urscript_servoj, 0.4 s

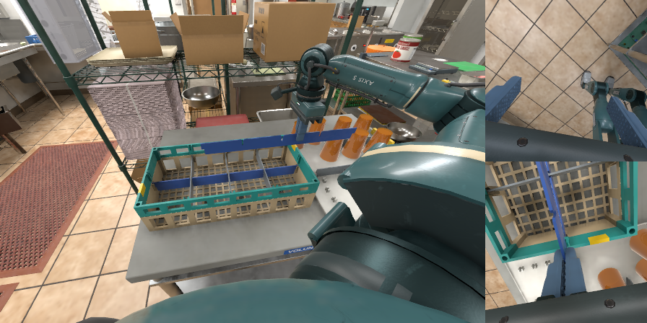R joints 91 93 -82 107 -88 99 -46, 347 -490 195, 0 -1 -100, 87 -50 0, 2. L joints 113 83 -95 106 -82 106 -155, 374 433 257, 0 0 -100, 0 -100 0, 110. Torso joints 431. Base. Head -40 42. Camera 94 -53 516, 57 -48 -67, -64 -77 0
servoj([1.5913, 1.6181, -1.4386, 1.8614, -1.5409, 1.7235, -0.8016]) # right
rq_move(250) # right
servoj([1.9728, 1.4441, -1.6566, 1.8537, -1.4308, 1.8563, -2.7126]) # left
rq_move(0) # left
set_torso([0.431])
set_base([0.000, 0.000, 0.0000])
set_head([-0.6933, 0.7318])

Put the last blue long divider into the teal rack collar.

servoj([1.5558, 1.3801, -1.4364, 1.9052, -1.5417, 1.6896, -0.5213]) # right
rq_move(255) # right
servoj([1.9662, 1.4488, -1.6621, 1.8589, -1.4355, 1.8444, -2.7137]) # left
set_torso([0.435])
set_base([0.000, 0.000, -0.0003])
